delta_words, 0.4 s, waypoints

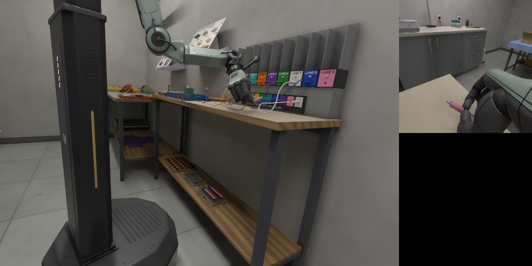R 214 47 783, 47 85 -23, -44 0 -90, 0, tips 22 45 129, 25 63 131, 8 54 76, -13 52 67. Base. Camera 934, 2 23 97, 100 -7 0

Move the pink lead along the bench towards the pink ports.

R right 33 down 2 near 54 ccw 1 open 1t501508495i502492495m500500500r500500500
